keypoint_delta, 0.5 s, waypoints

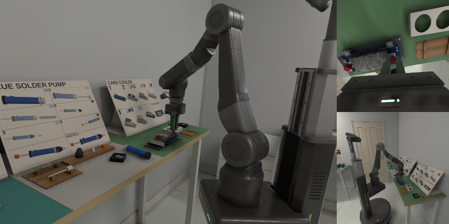R 50 298 1087, 0 100 0, 60 0 80, 15. Base. Camera 360, 2 20 98, 100 -8 0

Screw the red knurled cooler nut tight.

R501500500506500485493500514 B500500500
